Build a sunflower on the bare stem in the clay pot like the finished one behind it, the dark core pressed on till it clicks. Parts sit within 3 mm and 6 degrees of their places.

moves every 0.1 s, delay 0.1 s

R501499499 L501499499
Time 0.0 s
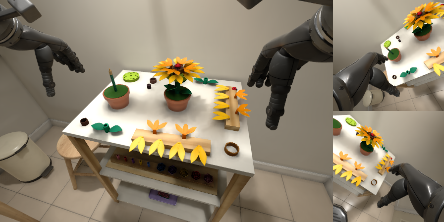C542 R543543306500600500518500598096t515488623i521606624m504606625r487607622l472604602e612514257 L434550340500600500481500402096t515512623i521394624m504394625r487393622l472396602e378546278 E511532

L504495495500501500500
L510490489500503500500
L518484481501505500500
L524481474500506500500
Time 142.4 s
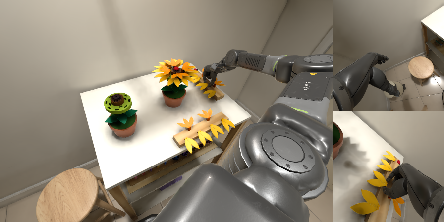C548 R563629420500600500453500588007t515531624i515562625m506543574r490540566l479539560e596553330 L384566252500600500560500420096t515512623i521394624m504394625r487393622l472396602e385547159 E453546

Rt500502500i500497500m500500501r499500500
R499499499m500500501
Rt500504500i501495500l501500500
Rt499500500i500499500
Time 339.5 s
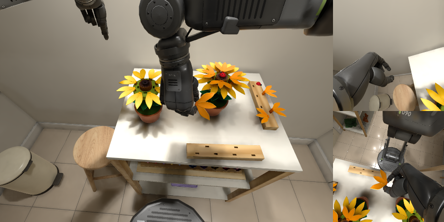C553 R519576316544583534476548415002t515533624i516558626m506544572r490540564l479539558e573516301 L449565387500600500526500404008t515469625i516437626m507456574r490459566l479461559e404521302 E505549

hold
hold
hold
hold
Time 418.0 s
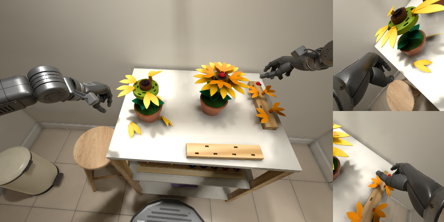C553 R607605369486599500498500600025t567567604i518622614m502593627r487567616l475548592e626539270 L444613343500600500459500409007t515469624i515438625m507456574r490460566l478461559e372554273 E505549

Rt494515486i505507494m502517488r500523488l495535488
Rt499499501i499494506m500500499r500503497l499510492
Rt499484511i492464523m499458517r501479512l500496503
Rt488472514i491430526m500412501r504431509l507464512
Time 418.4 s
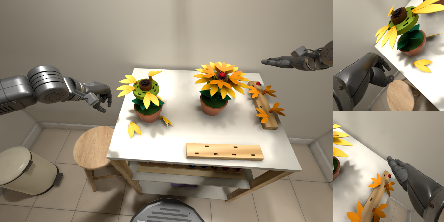C553 R607605369486599500498500600026t560601575i525638603m504646609r483636606l458614593e626539270 L444613343500600500459500409007t515469624i515438625m507456574r490460566l478461559e372554273 E505549

Rt476461508i495422513m502408465r506408475l516430495
Rt467460496i499448501m503443454r506430451l517434465
Rt476470493i501478497m502483469r503473455l505462460
Rt487484494i500494499
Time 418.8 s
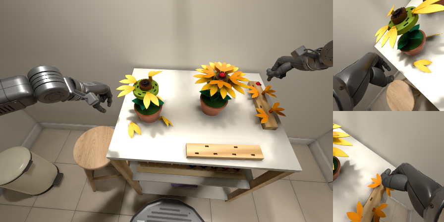C553 R607605369486599500498500600000t537562587i516557627m506546588r489543588l472547588e626539270 L444613343500600500459500409007t515469624i515438625m507456574r490460566l478461559e372554273 E505549

Rt495495498m500499494r500500493l504500493
R500496499t497497498m500500495l502500495
R499483497500499499500i501496499l501501496e500491497
R497467495500498499500e501485493
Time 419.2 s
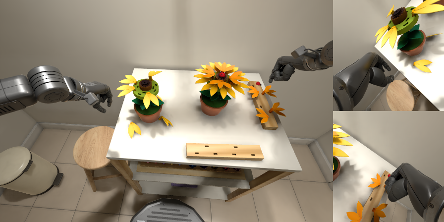C553 R607605369486599500498500600000t523546582i517551626m506543576r490540566l478538562e626538270 L444613343500600500459500409007t515469624i515438625m507456574r490460566l478461559e372554273 E505549

R490453491500497498500e502481489
R483448488500496498500e501479489
R474448487500496498500
R467454486500496499500
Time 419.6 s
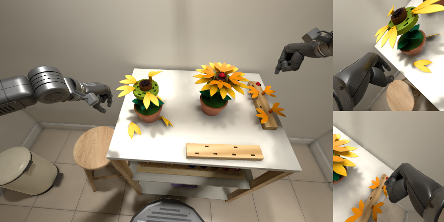C553 R604589367488599500494500600000t521544580i518548625m506543575r490540566l478539560e627532266 L444613343500600500459500409007t515469624i515438625m507456574r490460566l478461559e372554273 E505549

R460459485500496499500
R456465485500496498500e494481498
R451470485500495498500e490478502
R448475486500495499500e487478506
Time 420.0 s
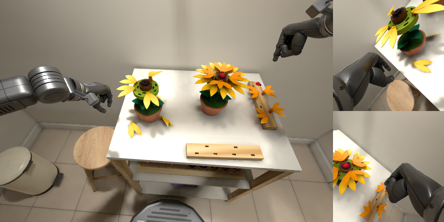C553 R589572361490600499489500599000t521544580i518548625m506543574r490540566l478539560e626524264 L444613343500600500459500409007t515469624i515438625m507456574r490460566l478461559e372554273 E505549

R446479488500496499500
R444483489500496499500
R444487490500496499500
R444490492500496499500e475479517
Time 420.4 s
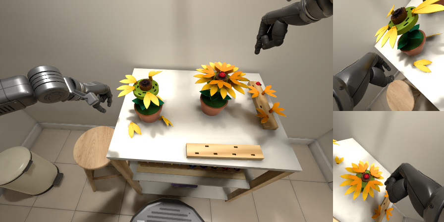C553 R567563356493600499483500599000t521544580i518548625m506543574r490540566l478539560e620515268 L444613343500600500459500409007t515469624i515438625m507456574r490460566l478461559e372554273 E505549

R443492493500496499500e471478519
R442495494500496498500e468480520
R442498496501496498500e466484522
R442501498501496499500e463487523
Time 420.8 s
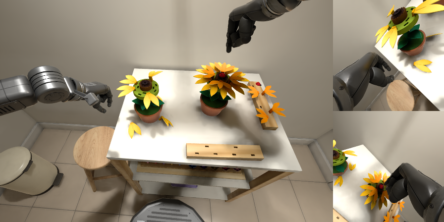C553 R544560354495600499477500597000t521544580i518548625m506543574r490540566l478539560e609507275 L444613343500600500459500409007t515469624i515438625m507456574r490460566l478461559e372554273 E505549

R443504501500496499500e460490524
R444507503500496499500e458493524
R445510505501496499500e456497524
R446513506501496499500e455501523
